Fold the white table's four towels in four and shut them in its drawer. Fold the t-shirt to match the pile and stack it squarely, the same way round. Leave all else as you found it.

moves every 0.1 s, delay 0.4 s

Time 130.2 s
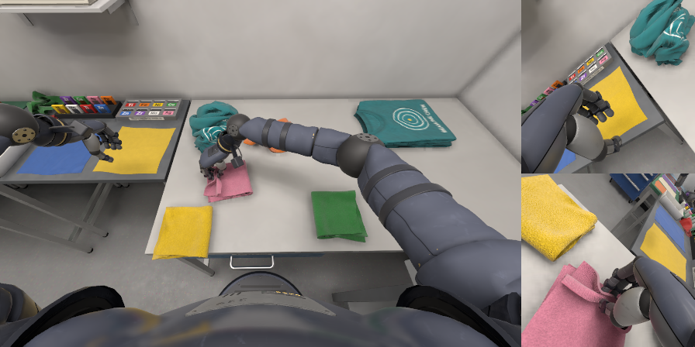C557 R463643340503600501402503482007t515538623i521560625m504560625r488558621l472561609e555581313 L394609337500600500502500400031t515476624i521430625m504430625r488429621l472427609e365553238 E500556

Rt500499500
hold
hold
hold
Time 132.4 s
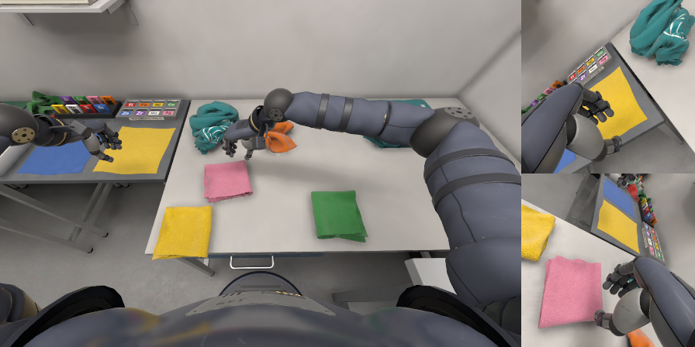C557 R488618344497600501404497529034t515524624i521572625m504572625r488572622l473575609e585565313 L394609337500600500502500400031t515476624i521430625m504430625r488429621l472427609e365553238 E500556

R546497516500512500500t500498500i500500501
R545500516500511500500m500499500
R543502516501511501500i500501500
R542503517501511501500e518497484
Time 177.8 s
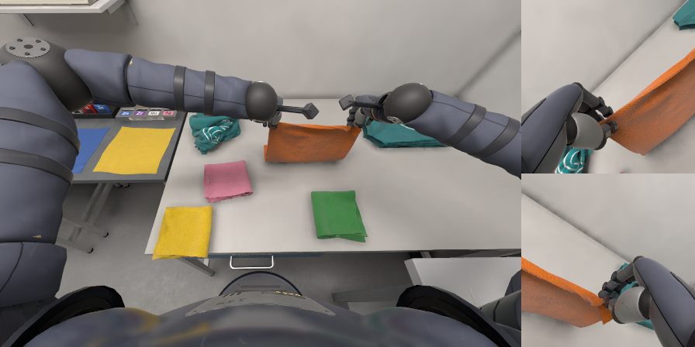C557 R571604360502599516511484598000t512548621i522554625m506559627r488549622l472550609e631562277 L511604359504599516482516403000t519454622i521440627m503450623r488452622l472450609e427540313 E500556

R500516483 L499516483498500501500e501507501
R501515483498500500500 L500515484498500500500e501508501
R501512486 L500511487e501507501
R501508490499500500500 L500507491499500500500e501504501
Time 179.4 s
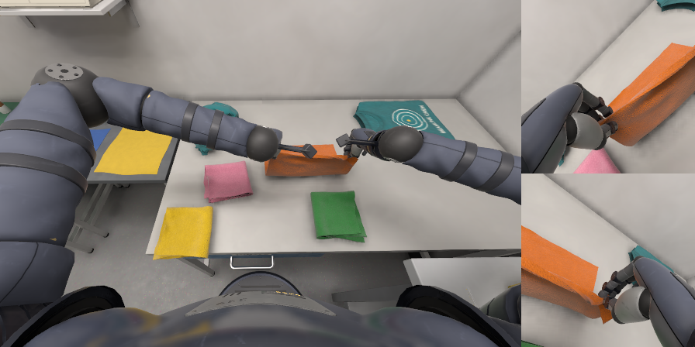C557 R571620347501600510510490599000t512548621i522554625m506559627r488549622l472550609e634565270 L511620345502599510482510402000t519454622i521440627m503450623r488452622l472450609e429549315 E500556

R500512522 L499512521499496500500
R500513522499498500500 L499513521498496500500
R500514522498498500500 L500514520497497500500
R500515521497498500500 L500514520498498500500
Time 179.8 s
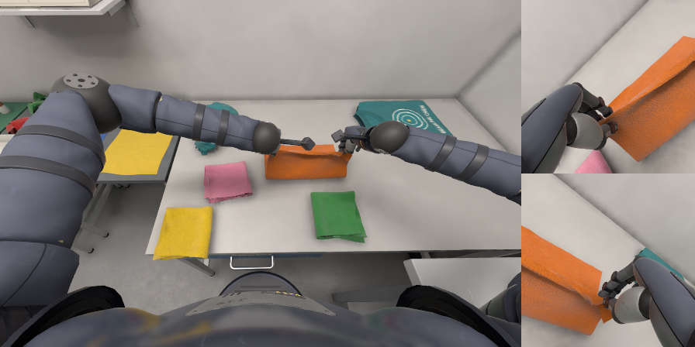C557 R571626355501600507507493600000t512548621i522554625m506559627r488549622l472550609e630568275 L511626353501600507487507401000t519454622i521440627m503450623r488452622l472450609e431553315 E500556

R500516521497498500500 L499515519498498500500
R500517520497498500500e488503515 L499516518497498500500
R500518518497498500500 L500517517497498500500
R500518518496498500500 L500517516497498500500
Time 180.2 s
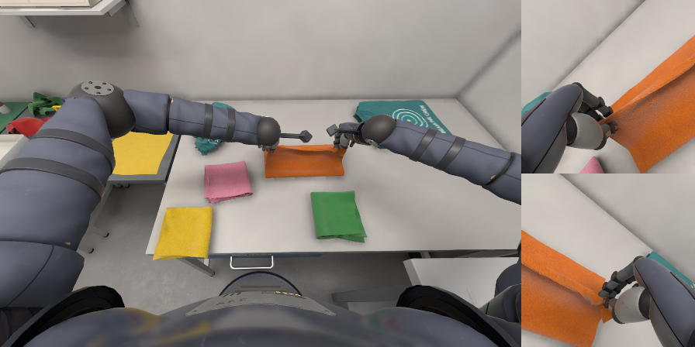C557 R570632365500600504504496600000t512548621i522554625m506559627r488549622l472550609e626570282 L511632362501600503493503400000t519454622i521440627m503450623r488452622l472450609e435556316 E500556

R500518516494498500500 L499517514497498500500e513509500
R500515513495498500500 L499513511498498500500
R500510509497498500500 L500509508498498500500
R500506504 L500505504
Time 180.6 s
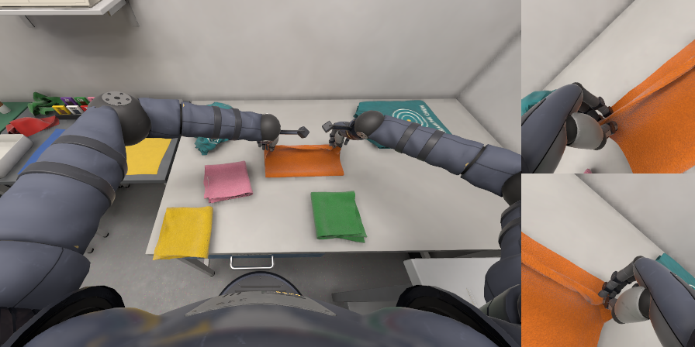C557 R570639373500600499501501600000t512548621i522554625m506559627r488549622l472550609e620572288 L511639369500600499495499400000t519454622i521440627m503450623r488452622l472450609e439561316 E500556

hold
hold
hold
R501498498 L499499503
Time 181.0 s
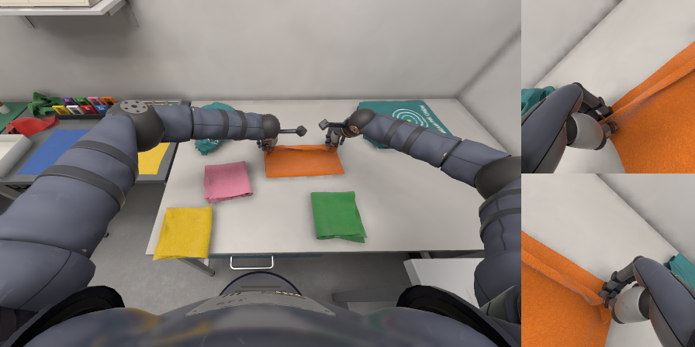C557 R570646379500600491498509600000t512548621i522554625m506559627r488549622l472550609e614575293 L511646373500600495498495400000t519454622i521440627m503450623r488452622l472450609e444565315 E500556

R501497497t509531480 L499498505t503466479
R501496498t507522488i498483492m499487494r500502500l500502500 L499497504501500500500t501475486i498524490m502504497r500498500l500498500
R500496499501500500500t505503498i499495497m498494496r500507500l500506500 L499497503502500500500t498494497i499511495m501497500r500493500l498493500
R500496499503500500500t504487503i499505500m499501498r500508500l500510500 L499497503502500500500t496511502i499501498m501490502r500492500l500490500
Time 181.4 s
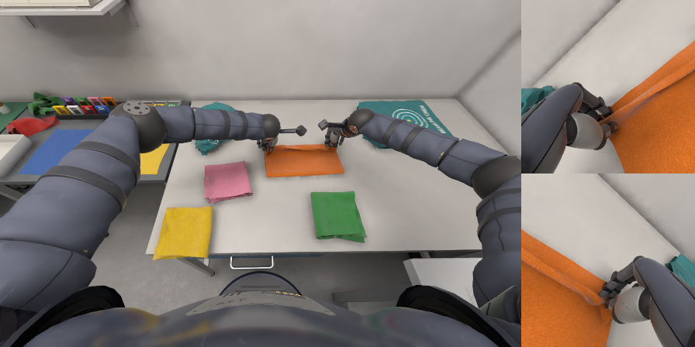C557 R570646379500600491498509600000t512548621i522554625m506559627r488549622l472550609e614575294 L511646374500600495498495400000t519454622i521440627m503450623r488452622l472450609e444566316 E500556

R500497500503500500500t504487504i498504500m500499498r500508500 L499497502503500500500t496511503i499502499m501492502r500491500l500492500
R500497501503500500500t505480504i498509500m500505498r500509500l500509500 L500496501503500500500t495519503i499496499m501487501r500489500l501492500
R499497502503500500500t502489502i499505500m500503500r500506500 L501497501503500499500t498511501i500497499m500495500r500494500
R500497502503500500500t500490500i500509500m500509500r500510500l500509500 L500497501503500500500t500511500i500491500m500491500r500490500l500491500
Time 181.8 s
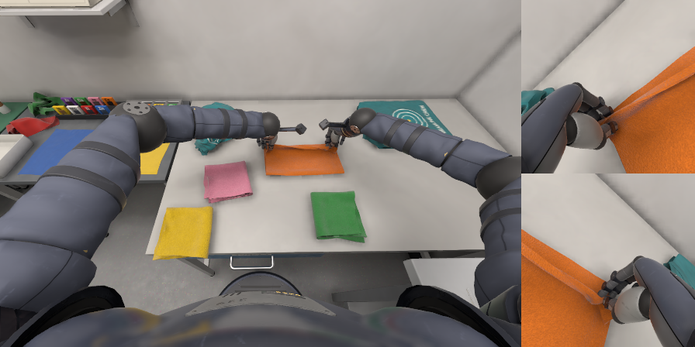C557 R570645378500600492498508600000t511547621i523555626m504560627r488551622l472552609e615574293 L510645376500600496498496400000t519454622i522440627m504449624r488450622l472448609e444565316 E500556

R500497502503500500500t499499500i500503500m500503501r500504500l501505500 L500498502503500500500t501501500i500497500m500499500r500497500l500495500
R500497503504500500500t499493500i500509500m500510500r500510500l501510500 L500497503504500500500t501508500i500490501m500491500r500490500l500489500
R499498503503500500500t500498500i500503500m500503500r500503500l500504500 L500497503503500500500t500502500i500496500m500497500r500496500l501496500
R499498503502500500500t500492500i500508500m500508500r500508500l500508500 L500498502502500500500t500508500i500492500m500492500r500491500l501491500
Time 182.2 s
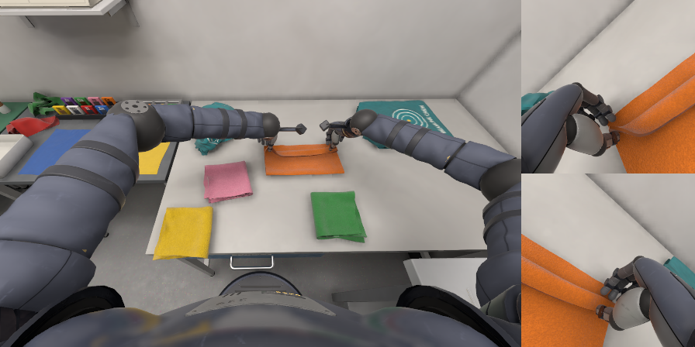C557 R570644379500600497498503600018t516529625i521563625m504562625r488562622l472563609e616574292 L510644377500600500498500400018t514470625i521438625m504436625r488438621l472437609e443565316 E500556

R500498502502500500500 L500499502502500500500i500495500r500495500l500495500
Ri500504500
R500500500
hold
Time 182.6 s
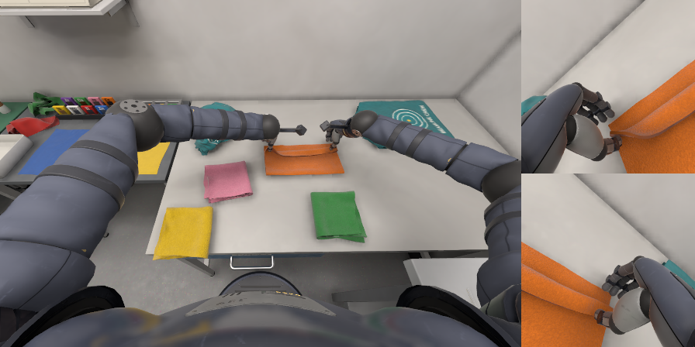C557 R570642381500600502498498600032t515524625i521571625m504571625r488571622l472573609e617575291 L510642378500600505498505400032t515477625i521430625m504429625r487429622l472427609e443564316 E500556

hold
R500488502500498500500 L500488502
R500477504500496500500 L500477504
R500477503500492500500 L499474503e497482502
R500484501500489500500 L498477501
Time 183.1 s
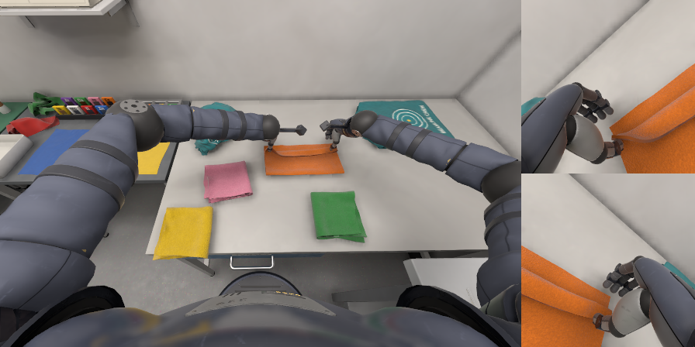C557 R570642381500600504498496600042t515519625i521575625m504575626r488575622l473577609e617575291 L510642379500600507498507400041t515481625i521425626m504425625r487424622l472423609e443565316 E500556

R503490499501487501500 L496481500500501500500
R504495497501486501500 L494485498500502500500
R505497496501485500500e507493494 L490488497500502500500
R506497496501485500500e506493495 L488490496
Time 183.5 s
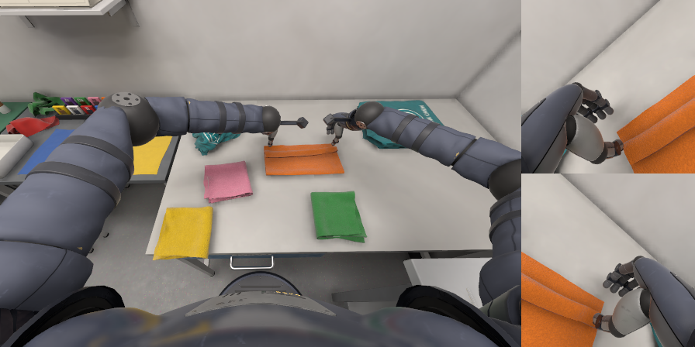C557 R570635382500600503491497600042t515518625i521575625m504575626r488575622l473578609e618572291 L510635380500600507498507400041t515481625i521425626m504425625r487424622l472423609e442560316 E500556

R506497495501485501500 L486492495500501500500
R506499494501485501500 L486492494
R506500494501486500500 L485492494499502500500
R505499495501486500500 L483492494
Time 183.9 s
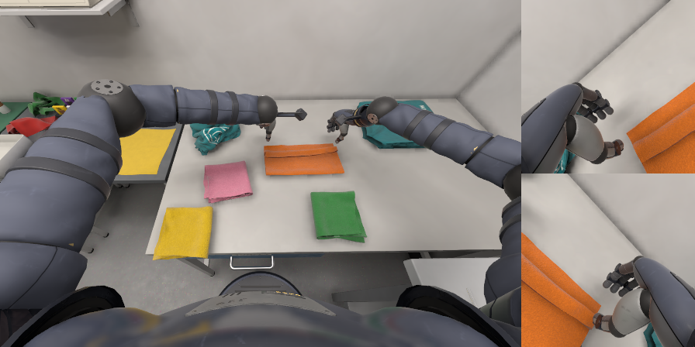C557 R571632381499600504470495595042t515518625i521575625m504575626r488575622l473578609e621569289 L507628379500600507496507400041t515482625i521425626m504425625r487424622l472423609e437555316 E500556

R505499495500485501500 L482492494
R504500495501485501500 L482492493500501500500e482489495
R503501495501485501500 L480492492499502500500
R504501495500485501500t500501500i500499500m500499500l500499500 L477492490498502500500
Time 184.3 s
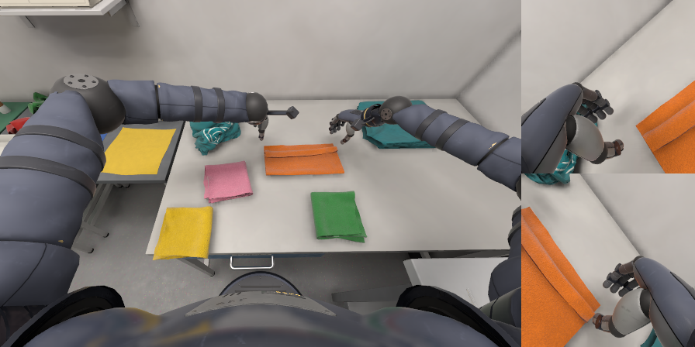C557 R574631379497600506450494586042t515518625i521575625m504575626r488575622l473578609e623568286 L501624377501600507494507400041t515482625i521425626m504425625r487424622l472423609e430552315 E500556

R503501495500485501500 L474492489
R502501495501485501500r500499500 L472492488499501500500
R502502495501485501500 L470492487499502500500
R503503495500485501500e494502506 L468493485498502501500e469491484
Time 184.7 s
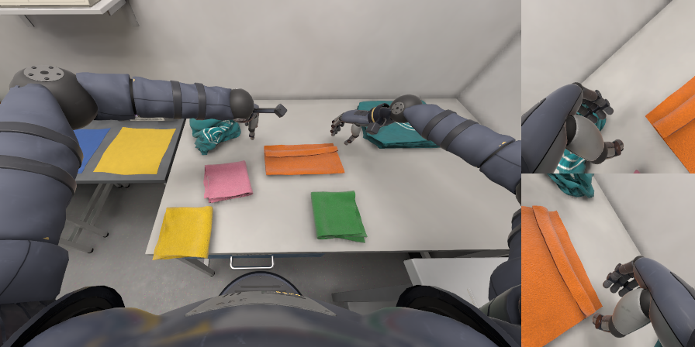C557 R576631377494600506432492573042t515518625i521575625m504575626r488575622l473578609e623570285 L493620373501600506492506400041t515482625i521425626m504425625r487424622l472423609e421548312 E500556

R503503495500485501500 L465493484e469490481
R503503496501485501500 L463493484499501500500e468492478
R502504495501486501500 L461494482498502500500
R502504495500486500500t500501500i500499500m500499500l500499500 L459493481
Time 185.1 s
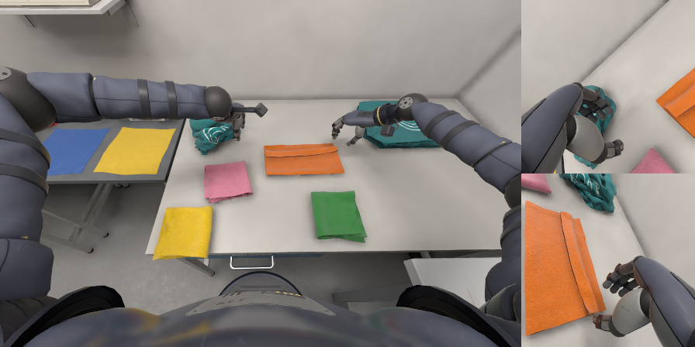C557 R577632375491600505417490555040t515519625i521574625m504574626r488575622l473577609e622573286 L481617368501600505490505401041t515482625i521425626m504425625r487424622l472423609e408546307 E500556

R502505494500485500500 L457493480498501500500
R502505495501485501500t500502500r500499500 L455494480498501500500
R502506495500485501500t500501500 L454495479499502500500e468498458
R501506495500486501500 L455495479499502500500e470501456
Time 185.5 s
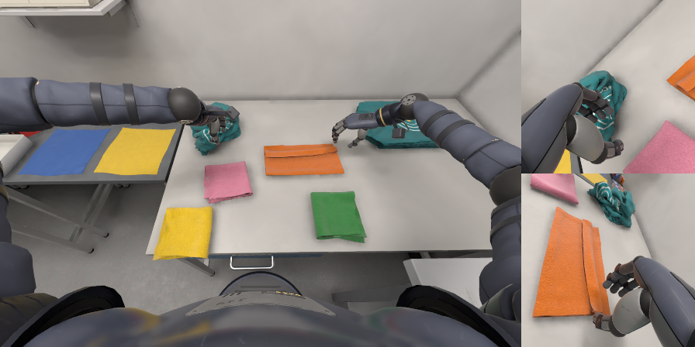C557 R578634373489599504407488535040t515519625i521574625m504574626r488574622l473577609e618575289 L465614360501600503488503401041t515482625i521425626m504425625r487424622l472423609e394543296 E500556

R501504495500489501500 L463496483e478503463
R501503497500493500500 L474497488e486503474
R500502499500496500500 L487498494499500501500
hold
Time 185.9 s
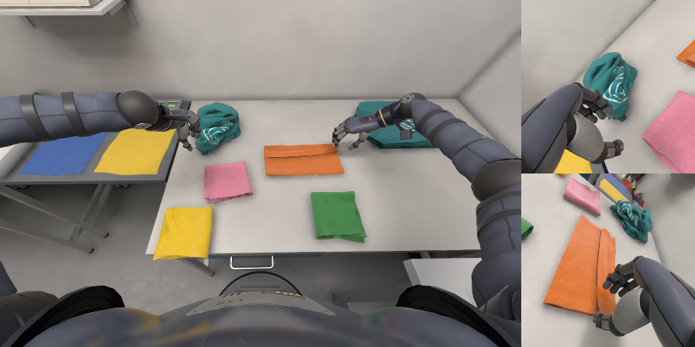C557 R579636370487599501402487513038t515521625i521573625m504573626r488574622l472576609e614577294 L446611351501600501486501401041t515482625i521425626m504425625r487424622l472423609e379542279 E500556

R501501500 L500501500
hold
R500500499500501500500t500499500 L502500500
R499499499500504500500 L510501503501500500500
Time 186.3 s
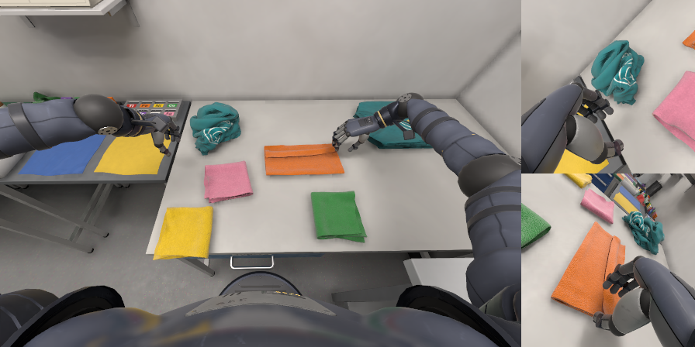C557 R579637369486599500401486501038t515521625i521573625m504573626r488574622l472576609e610577297 L434610345501600500485501401041t515482625i521425626m504425625r487424622l472423609e372544267 E500556

R499498500501508501500i500501500m500501500r500501500l500501500 L521503507503500499500t500501500i500499500m500499500r500499500l500499500
R499497501502513503500t500499500 L534506510504500499500
R499497500502516504500t500498500i500502500m500502500r500502500l500502500 L542507512505499499500
R498497500501517504500 L544508512506499499500e524503536
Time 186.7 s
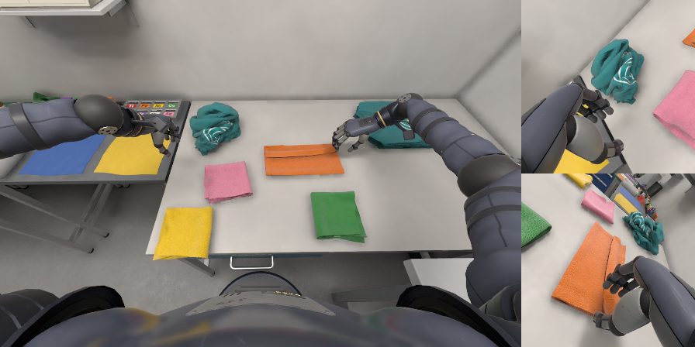C557 R579638369486599500401486501038t515521625i521573625m504573626r488574622l472576609e610577296 L434610345500600500485500401041t515482625i521425626m504425625r487424622l472423609e372544267 E500556

R498497500501517504500i500502500r500502500l500502500 L542509512507499499500t500501500i500499500m500499500r500499500l500499500e527504535
R497497500502517504500m500501500 L540510511507499499500
R497498501502517504500t500498500m500501500r500502500 L539510510506499499500i500499500r500499500l500499500
R497499501502517504500i500501500m500501500l500501500e513496483 L538511510506499499500
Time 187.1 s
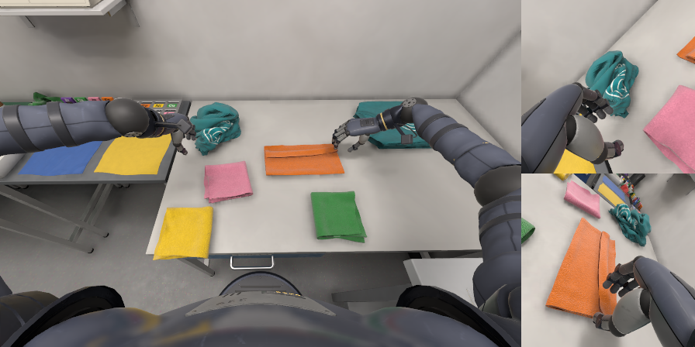C557 R579636369483598505403482519040t515519625i521574625m504574626r488575622l472577610e617578290 L447613350501600505486505401043t515482625i521424626m504424625r487424622l472422609e378545279 E500556

R497500501502517504500i500501500m500502500l500502500 L537511510506500499500t500501500i500499500m500499500r500499500l500499500
R497499501502517504500i500501500r500501500 L535511510506500499500e530512523
R497500501502517504500 L534512509507499499500
R497501501503517503500 L533513508507499499500
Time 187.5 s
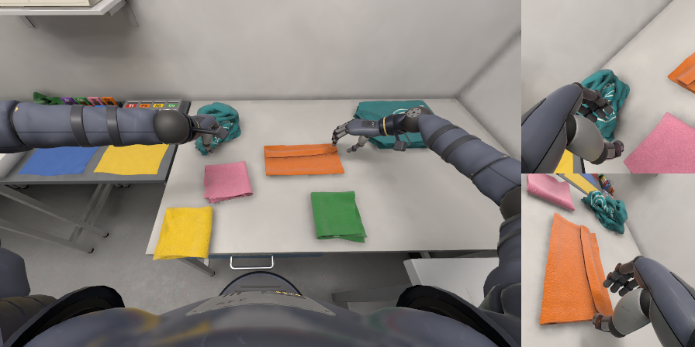C557 R577635370479597512413476542043t515518625i521576625m504576626r488577622l472579610e624578281 L465617355502599515487515402044t515483625i521423626m504423625r487423622l472421610e390548293 E500556

R497501502504517502500 L533512507506499499500
R496500503504516502500 L532511507506499499500e531515514
R496501503504515502500e504481504 L530511506506499499500e531513511
R494502502503511503500e501489504 L525509505505499500500
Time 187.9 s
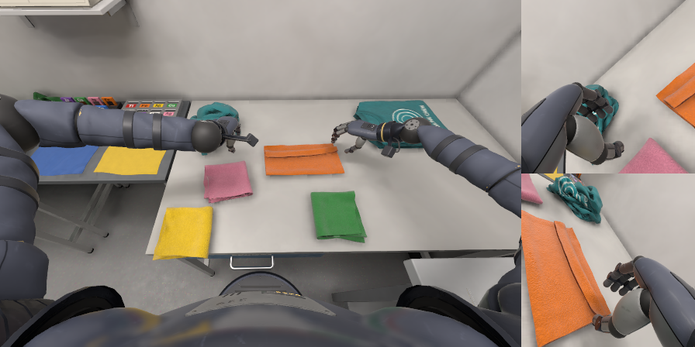C557 R576635371478595520428470563046t515517625i521577625m504578626r488578622l472580610e628576275 L481622360503597524488524404046t515484625i521423626m504422625r487422622l472420610e403554304 E500556

R495501501502508502500e499509497 L518507504504500500500
R497503501502508501500e498522491 L514506503503500500500
R499501502502508501500 L514506502503499499500
R499502503502508501500 L515507502503499499500
